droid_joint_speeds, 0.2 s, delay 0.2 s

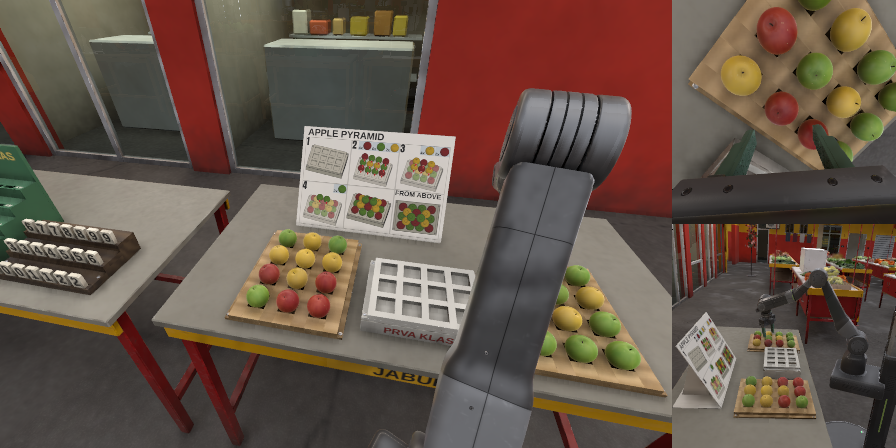R joints -8 44 69 -9 73 32, 624 -15 96, -8 -16 -98, -34 -92 18, 67. Torso joints 439. Base. Camera -95 49 626, 67 45 -59, 56 -83 0

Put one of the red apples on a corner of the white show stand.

[0.01, 0.02, 0.00, 0.01, -0.02, 0.00, 0.39, 0.000, 0.000, 0.000, 0.00]
